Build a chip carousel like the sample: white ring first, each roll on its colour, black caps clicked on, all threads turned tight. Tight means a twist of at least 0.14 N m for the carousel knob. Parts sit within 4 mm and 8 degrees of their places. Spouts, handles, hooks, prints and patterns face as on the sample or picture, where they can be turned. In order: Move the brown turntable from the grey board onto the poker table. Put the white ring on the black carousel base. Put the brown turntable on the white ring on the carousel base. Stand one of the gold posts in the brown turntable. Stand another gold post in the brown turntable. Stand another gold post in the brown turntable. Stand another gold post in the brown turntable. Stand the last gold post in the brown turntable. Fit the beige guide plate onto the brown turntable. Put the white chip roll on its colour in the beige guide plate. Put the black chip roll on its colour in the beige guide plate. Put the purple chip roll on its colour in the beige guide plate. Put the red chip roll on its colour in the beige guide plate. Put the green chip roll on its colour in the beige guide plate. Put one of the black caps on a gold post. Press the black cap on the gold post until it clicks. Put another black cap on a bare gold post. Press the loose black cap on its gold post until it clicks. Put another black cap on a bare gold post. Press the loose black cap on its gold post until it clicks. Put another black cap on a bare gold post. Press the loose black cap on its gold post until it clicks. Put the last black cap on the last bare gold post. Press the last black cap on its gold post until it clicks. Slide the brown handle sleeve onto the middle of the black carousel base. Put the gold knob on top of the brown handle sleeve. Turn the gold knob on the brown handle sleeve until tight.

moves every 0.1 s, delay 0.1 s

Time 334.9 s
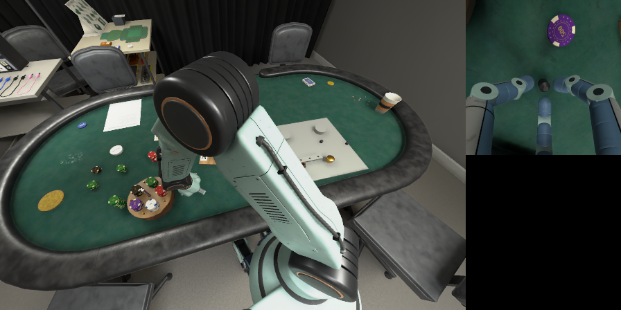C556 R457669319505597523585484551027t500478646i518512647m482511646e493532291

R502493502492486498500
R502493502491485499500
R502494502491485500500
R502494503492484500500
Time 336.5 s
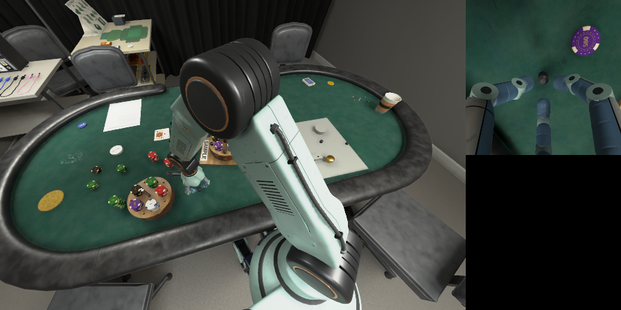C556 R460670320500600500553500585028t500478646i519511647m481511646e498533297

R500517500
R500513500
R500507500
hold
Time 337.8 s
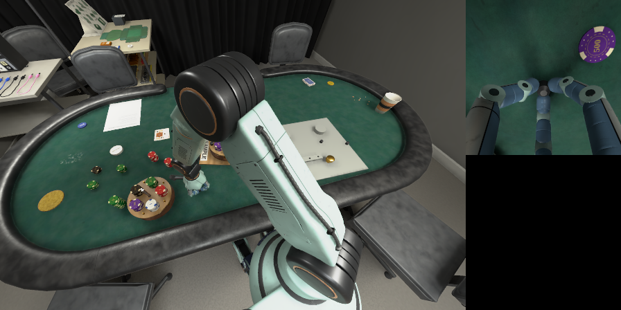C556 R460675320500600500553500585012t500486646i512508647m489507646e495537299

R500499500t500518489i476486482m523487483
R500494500t500514492i480488487m518489488
R500488500t500515492i480488486m519489487
R500482500t500516491i479487485m520488486
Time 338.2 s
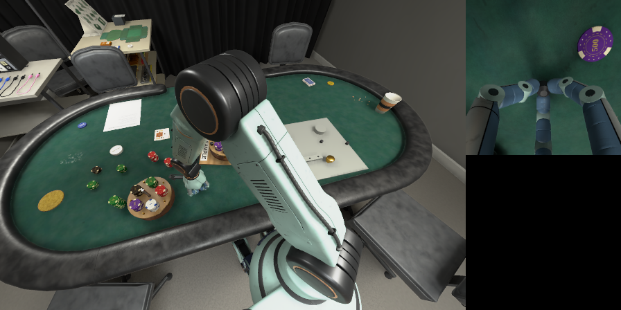C556 R460673320499600500553500585010t500486645i512507646m489506645e497535298

R500478500i478487484m521488485
R500481500
R500486500
R500492500
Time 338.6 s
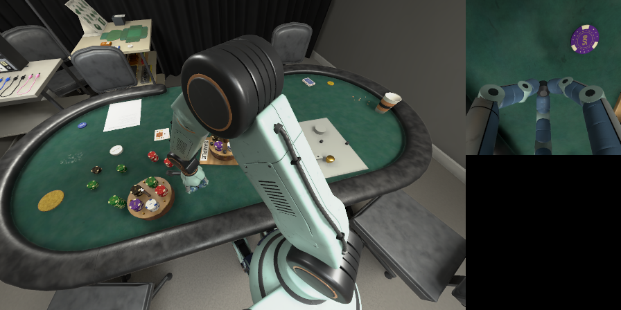C556 R460665320499600500553500585010t500486645i512507646m490506645e500530295

hold
hold
hold
R499489500
R497478498
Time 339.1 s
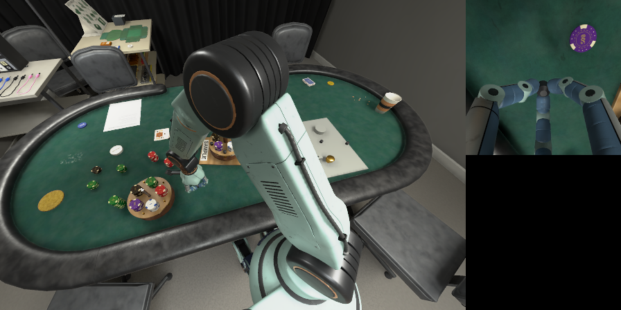C556 R460663320500600500553500585010t500486645i512507646m490506645e502528294

R492475495
R488478492500499499500
R486483491499492500500
R485489490499485500500
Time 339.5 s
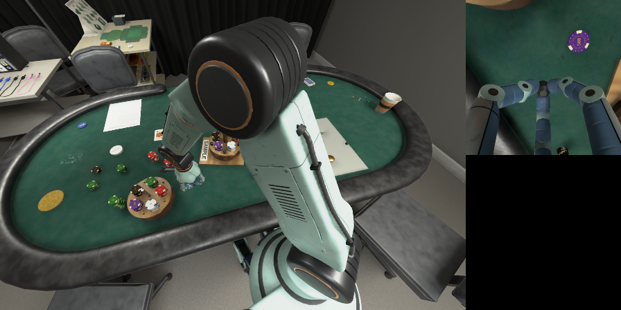C556 R457654318500600500552500585010t500486645i512507646m490506645e504525291

R484492490499482501500
R484493489499482501500
R485494490499482501500
R484495490500482501500
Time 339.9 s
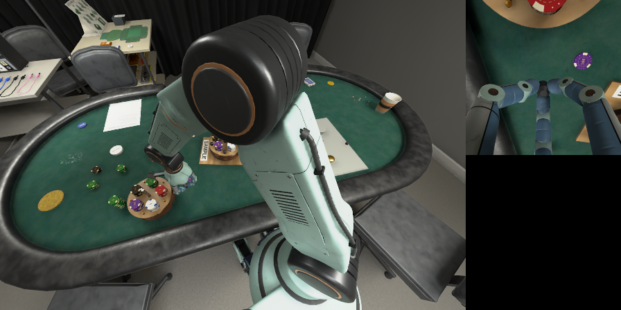C556 R450650314499600499530501595010t500486645i512507646m490506645e503524288

R484496489500483501500
R483497489499482501500
R484497489499482501500
R484497489499482501500
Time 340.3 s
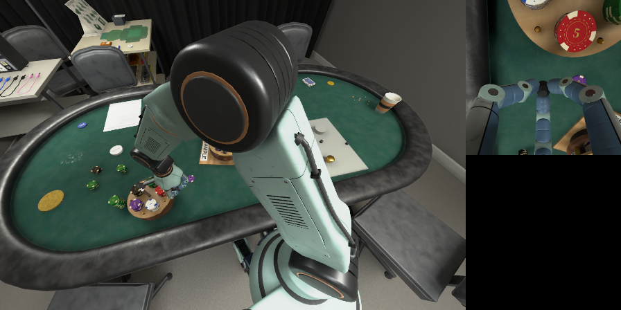C556 R442648309498600498500502600010t500486645i512507646m490506645e500525286

R484497489500482501500
R484497490500483501500
R484496490500483501500
R484496489499482502500
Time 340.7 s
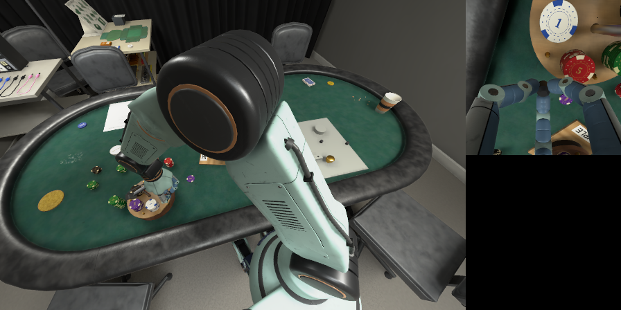C556 R435646304498600497474502596010t500486645i512507646m490506645e497526284

R484497489499482502500
R483497489500482501500
R483497489500482501500
R484497489500482502500
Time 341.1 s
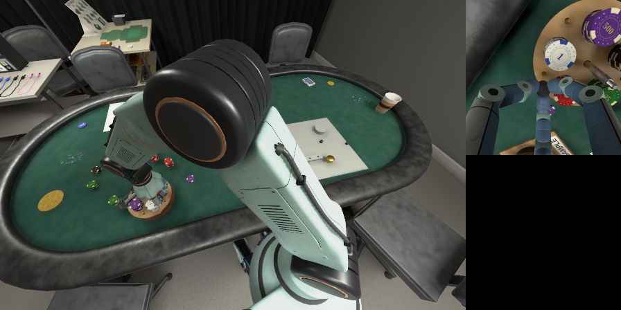C556 R428645299497600496448501586010t500486645i512507646m490506645e493528282

R484497489500482502500
R483497489500482502500t500517490i478486484m521489486
R483498489500482501500
R483499489500483501500
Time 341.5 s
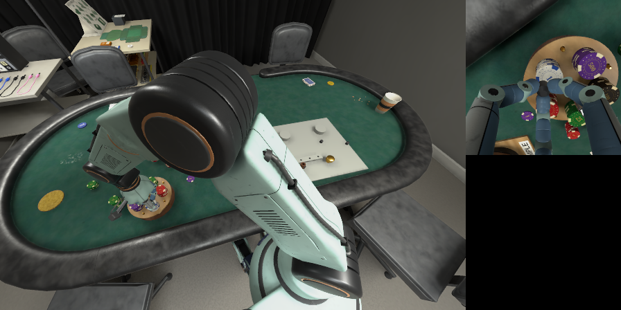C556 R420644294495600495427500569010t500486645i512507646m490506645e490530280

R483501489500486501500
R484503488500490501500
R487507491500495501500
R491509494500498501500
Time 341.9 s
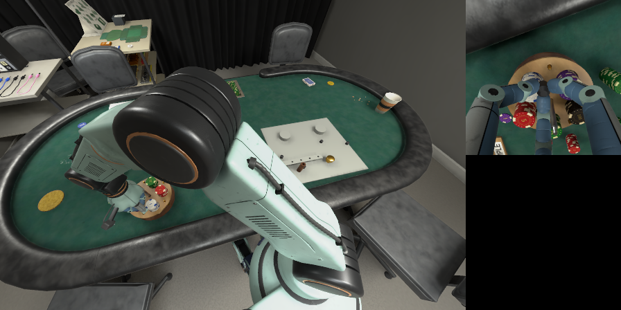C556 R413644290495600495416499554010t500486645i512507646m490506645e485533279

R496507497
hold
hold
hold
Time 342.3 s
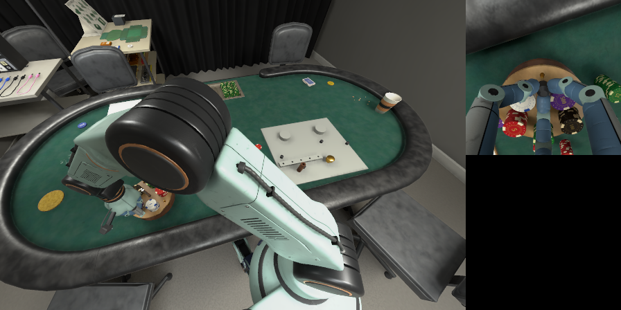C556 R412647288495600495415498553010t500486645i512507646m490506645e484535279

R500505500500498501500
R500511500500496501500
R500514500
R500514500
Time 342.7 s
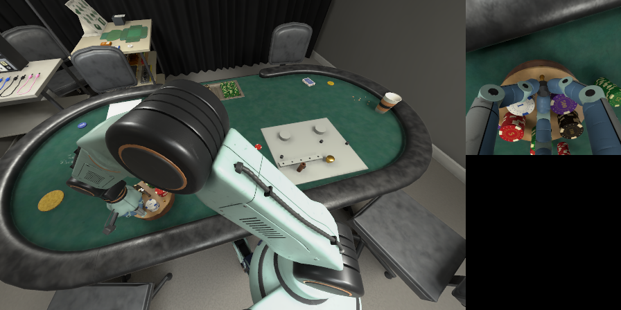C556 R412650289494600494413498550010t500486645i512507646m490506645e483536279

R500512500
R500510500
R500508500
R500507500
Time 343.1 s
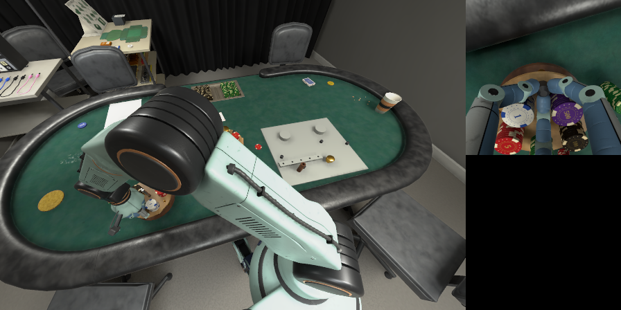C556 R412655289494600494413498550010t500486645i512507646m490506645e481538280

R500504499
hold
R500501500t500519489i475485481m523487483
R500501500t500517490i477486483m521488485
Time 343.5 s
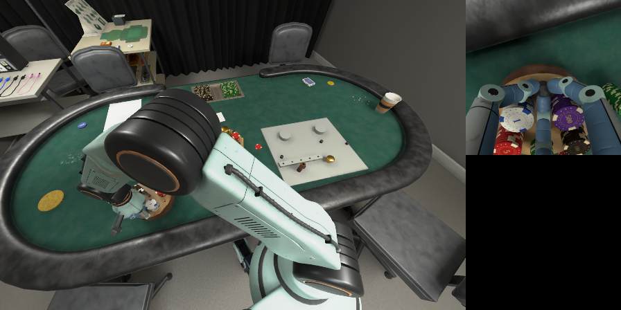C556 R412656288494600494413498550010t500486645i512507646m490506645e481539280

Rt500513493i482489488m517490489
Rt500505498i494496497m506497497
Rt500499500i501500500m499501500
Rt500497500i503501500m497502500
Rt500495500i504502500m496502500
Rt500493501i506503500m493504501
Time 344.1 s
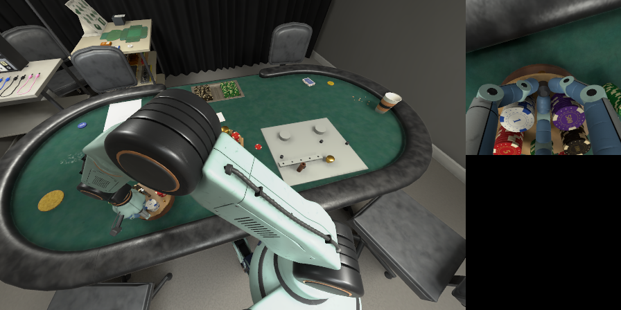C556 R412656288494600494413498550016t500484646i514508646m487508645e481539280

Rt500495501
Ri503502500m496502501
R500499500501500500500m497501501
R500494499502500498500m497501501
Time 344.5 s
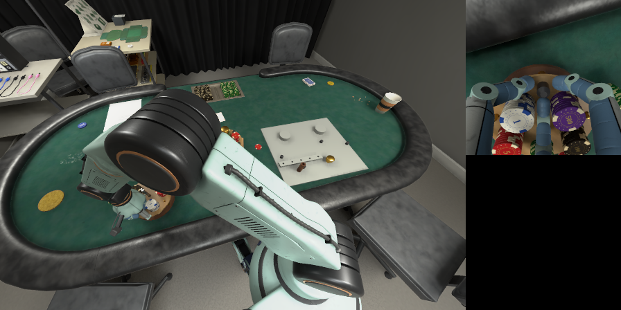C556 R412656288494600495413498550027t500478646i519511646m482510646e481539280

R499489498503500496500
R499488499504500496500m499500500
R500490500503500497500m501500500
R500495500m501500500
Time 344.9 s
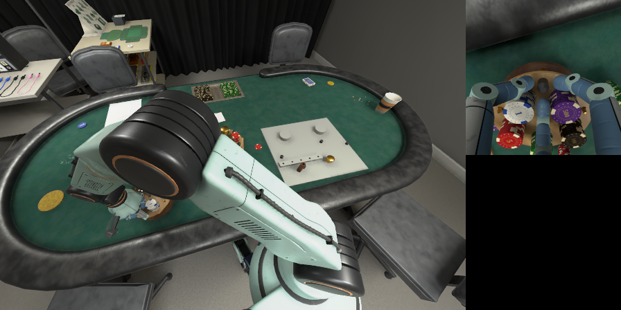C556 R412652288499600499413499550029t500478646i519511646m480511647e481538278

hold
hold
Rt500505500i496498500m504497500
hold
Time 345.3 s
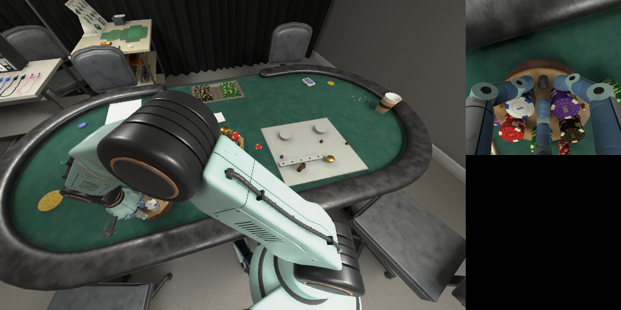C556 R412651288500600500413500550027t500479647i519511646m481511647e481538277

Rt500505500m505497500
Rt500505500i496498500m505497500
Rt500505500i496498500m505498500
Rt500505500i496498500m505497500
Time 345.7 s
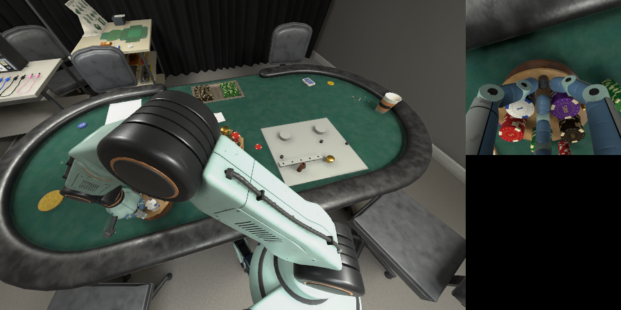C556 R412651288500600500413500550014t500486647i514508646m487507647e481538277

Rt500505500i496497500m505497500
Rt500505500i496497500m505497500
Rt500505500i496497500m505497499
Rt500505500i496497500m505497499
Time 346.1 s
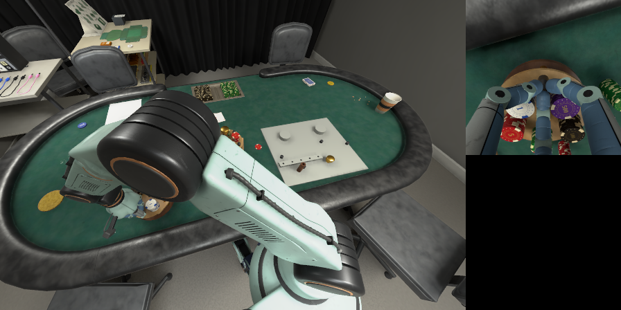C556 R412651288500600500413500550003t500492647i510505647m492504647e481538277

Rt500504500i496498500
R500505499i495497500
R500510499t500504498i496498498m504497498
R500512499t500506497i494497496m507496496
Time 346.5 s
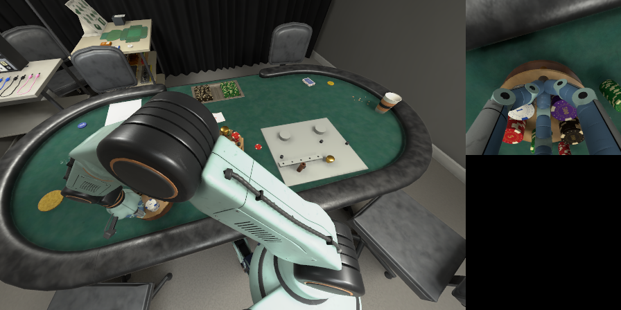C556 R411652288499600500413500550000t500493648i507504648m493504648e480538277

R501514499t500508496i492495494m510494494
R501517498500500499500i492495495
R500521498
Rm510493495
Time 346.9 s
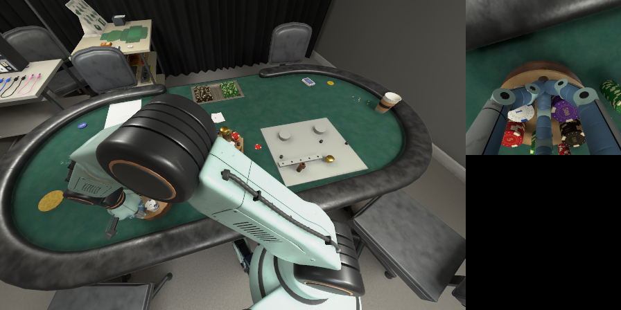C556 R410653288499600501413499550000t500494647i508505647m493505647e478539278

R501521499
hold
hold
R501509499
R501496499t500507497
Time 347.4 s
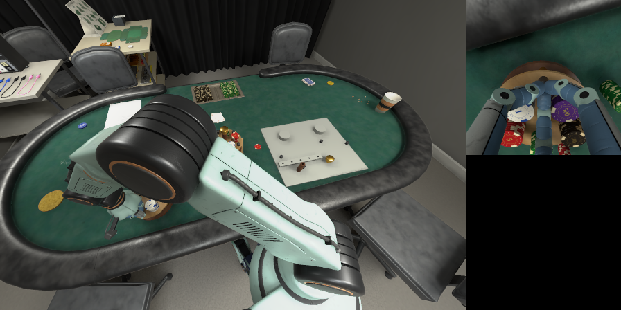C556 R411653288499600501413499550000t500494647i508505647m493505647e479539277

R503478500t500501498i496497497m505496497
R509462504t500491499i506503499m495502498
R525465512500502500500t500485500i511506500m488506499
R539478519500503500500t500486500i511506501m488506500
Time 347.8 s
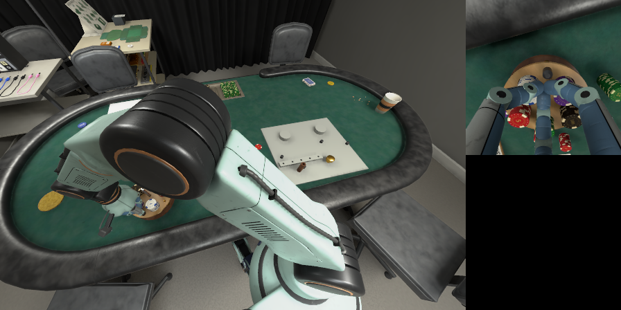C556 R417641290500600500414499551009t500487646i511506646m490506645e487531277

R546490523500504500500m491505501
R549498524500505499500
R550502524500505499500
R548503524500504499500
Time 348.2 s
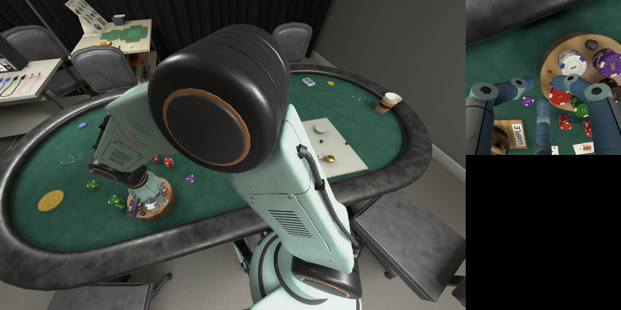C556 R437639300499600500417499556027t500478646i518510647m482511647e502522280

R548504524500504499500
R548504524500505499500
R549503524500505500500
R549503524500505500500
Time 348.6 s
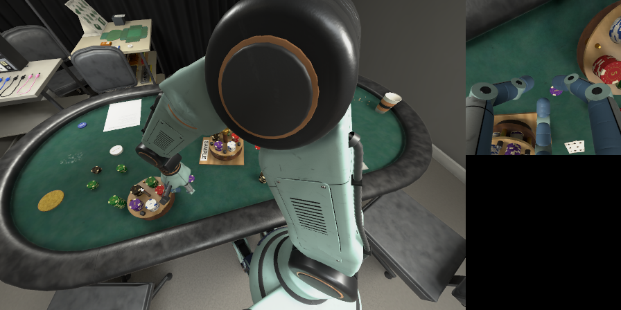C556 R456641309499600500421500561027t500478646i519510647m481511647e510518282

R550503524500505499500
R549503524500505499500
R549503524501504499500
R549504524500504499500
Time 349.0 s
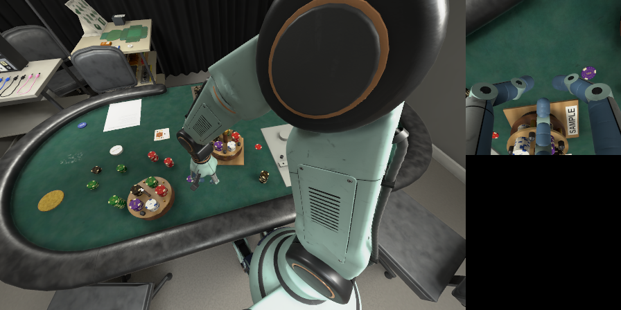C556 R480642320499600500426500567027t500478646i519510647m481511647e523514283

R548503524500505499500
R549503524500505499500
R549503524501505499500
R549504525501505499500
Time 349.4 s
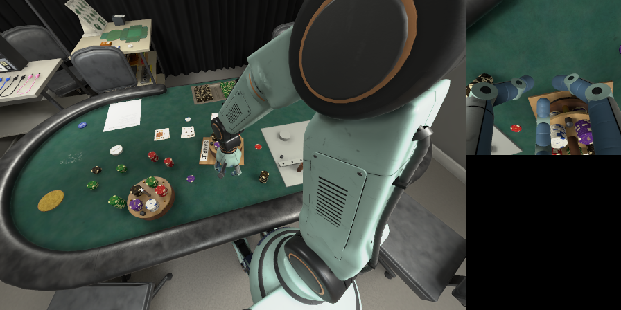C556 R501644331499600500431500573027t500478646i519510647m481511647e529513285

R548504524500504499500
R549504524500504499500
R549503525501505499500
R549503525501505499500
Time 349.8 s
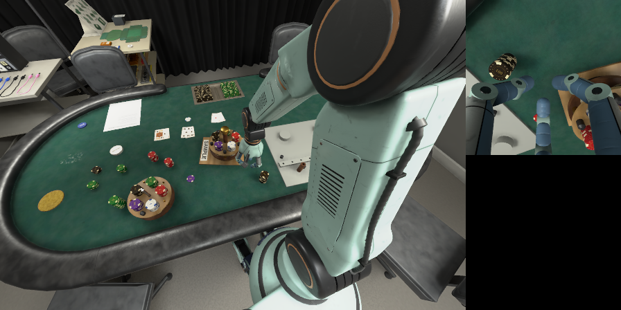C556 R523645341499600500436500577027t500478646i519510647m481511647e535514290

R549504525500505499500
R550504525500505499500
R549504524500504499500
R549503524501504499500
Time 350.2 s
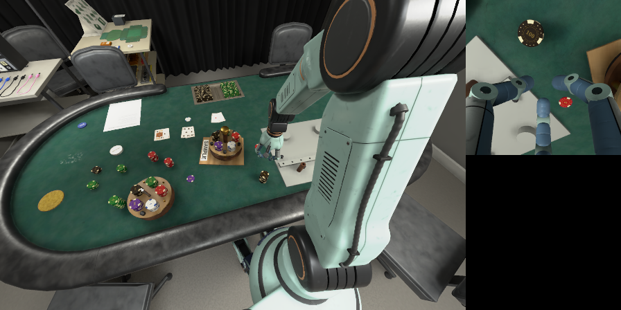C556 R542646349499600500441500581027t500478646i519510647m481511647e539516295

R548504525501505499500
R549504525500505499500
R548504524500505500500
R549504524500505500500
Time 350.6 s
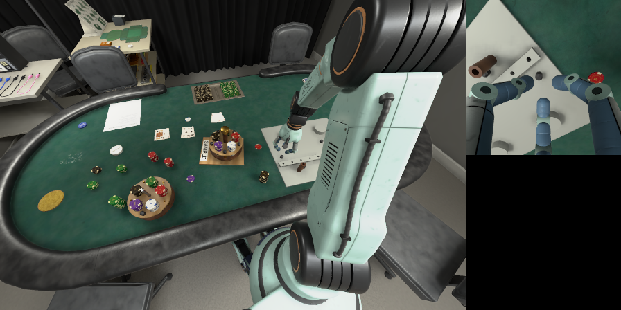C556 R565648361499600500448500585027t500478646i519510647m481511647e550522305

R549504524500504499500
R548504524500504499500
R548503524501505499500
R549503524501505499500
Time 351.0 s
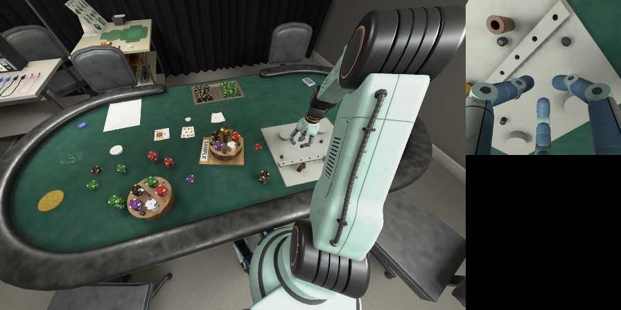C556 R587649372499600500454500589027t500478646i519510647m481511647e560529314

R548504523500505499500
R548504523500505499500
R549504524501505499500
R548504523501504500500
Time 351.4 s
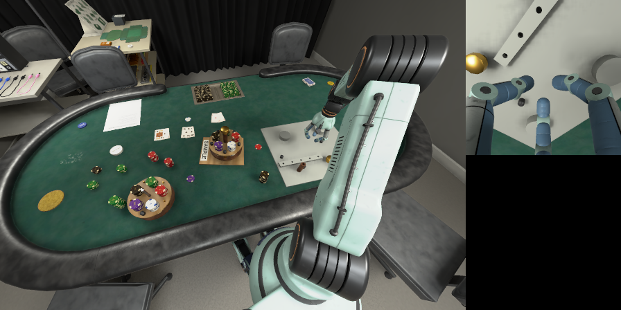C556 R608651382500600499461500592027t500478646i519510647m481511647e572540321

R546507522501504500500
R540511520501504499500
R532516516500503499500
R523520511
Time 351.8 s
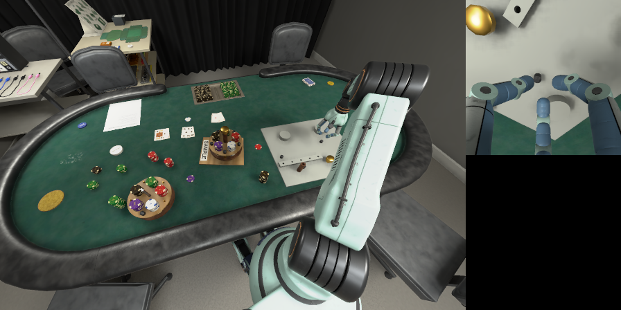C556 R625655390499600499466500594027t500478646i519510647m481511647e583554326

R513519506
R505515503
R501508501
hold
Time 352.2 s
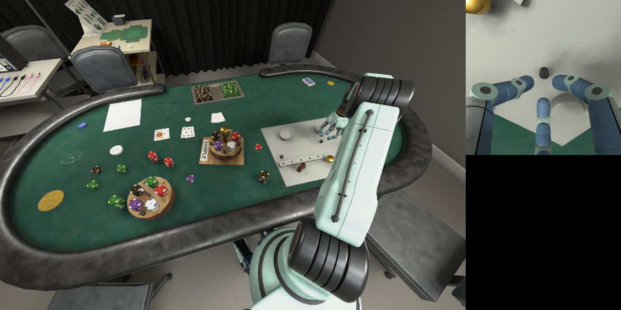C556 R629662392500600499466500594027t500478646i519510647m481511647e586560328

hold
R499500500
hold
hold
R500509500
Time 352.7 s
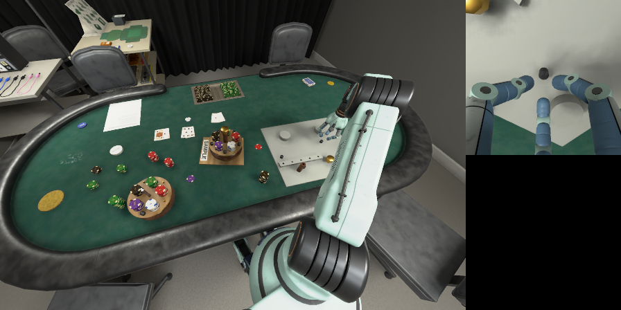C556 R629662392500600500466500594027t500478646i519510647m481511647e586560328

R500518500
R500522500
R500519500
R500516500
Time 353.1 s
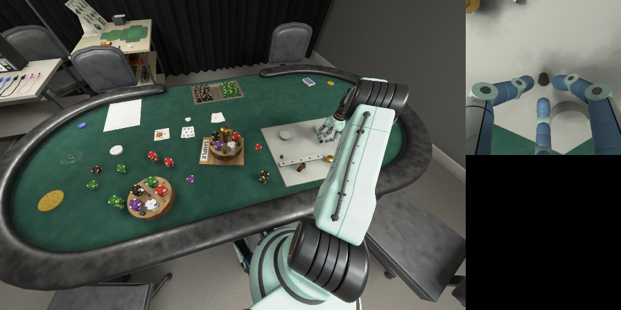C556 R629669392500600499466500594027t500478646i519510647m481511647e587565330

R500513500
R500507500
hold
Ri500501500
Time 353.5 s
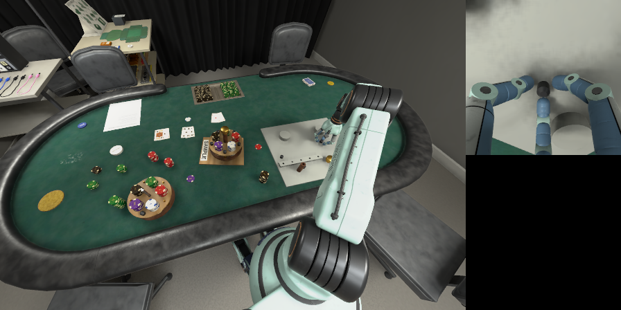C556 R629673392500600500466500594027t500478646i519510647m481511647e587567331

Rt500510500i495498500m504498500
hold
Rt500505500i495497500m504497500
Rt500503500i495497500m504497500
Rm504497500
